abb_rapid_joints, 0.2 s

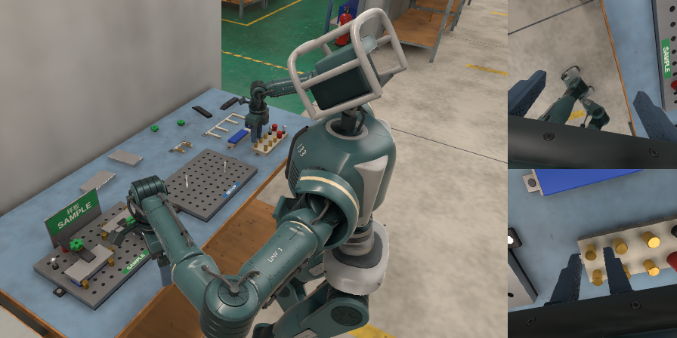R joints 95 82 -109 103 -93 77 -147, 388 -452 61, -1 -1 -100, -21 -98 1, 28. L joints 115 77 -106 117 99 -95 86, 373 349 194, 0 0 -100, 72 -70 0, 110. Torso joints 388. Base. Camera -1 888 941, 23 -77 -60, -95 -31 5
T_ROB_R: MoveAbsJ [95.0,82.4,-109.0,102.8,-93.0,76.7,-147.1], vmax, fine, tool0;
T_ROB_R: g_MoveTo 28.4;
T_ROB_L: MoveAbsJ [115.2,77.0,-106.5,117.5,98.9,-94.7,85.8], vmax, fine, tool0;
T_ROB_L: g_MoveTo 110.0;
Set_torso [387.8];
Set_base [0.0,0.0,0.0];

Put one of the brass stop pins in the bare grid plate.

T_ROB_R: MoveAbsJ [94.2,82.2,-109.3,103.0,-93.4,75.7,-146.6], vmax, fine, tool0;
Set_base [-0.1,-0.1,0.0];
